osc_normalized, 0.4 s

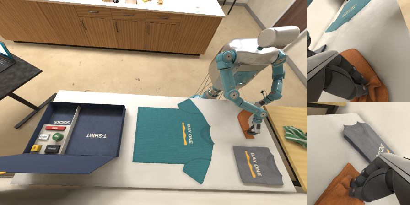R 563 53 26, 0 0 -100, 100 -9 0, 0, tips 15 37 125, 21 50 126, 4 50 126. L 336 195 26, 0 0 -100, -45 89 0, 0, tips 15 -36 126, 21 -50 126, 5 -50 126. Base. Camera 755 -926 1049, -48 11 -87, 11 99 6

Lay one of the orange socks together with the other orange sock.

[0.000, 0.006, -0.037, 0.011, 0.005, 0.013, 1.00, 0.000, 0.000, 0.000, 0.000, 0.000, 0.000, 0.000, 0.000, 0.000, -0.002, 0.008, -0.031, -0.001, 0.000, 0.013, 1.00, 0.000, 0.000, 0.000, 0.000, 0.000, 0.000, 0.000, 0.000, 0.000, 0.000, 0.000, 0.000]
